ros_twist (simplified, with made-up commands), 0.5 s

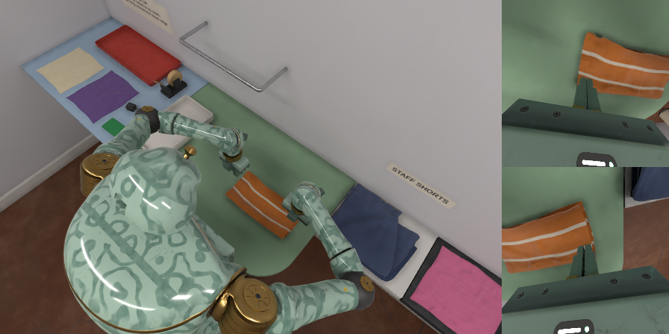R 418 -145 85, -1 7 -100, -2 -100 -7, 2. L 417 132 108, 0 -7 -100, -2 -100 7, 0. Base. Camera 17 -284 1129, 39 33 -86, 64 -77 -1

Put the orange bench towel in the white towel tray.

right_twist: {linear: {x: 0.002, y: 0.000, z: -0.046}, angular: {x: 0.00, y: 0.00, z: 0.00}}
right_gripper: {position: 0.035}
left_twist: {linear: {x: 0.003, y: -0.002, z: -0.063}, angular: {x: 0.00, y: 0.00, z: 0.00}}
left_gripper: {position: 0.035}
cmd_vel: {linear: {x: 0.000, y: 0.000}, angular: {z: 0.000}}
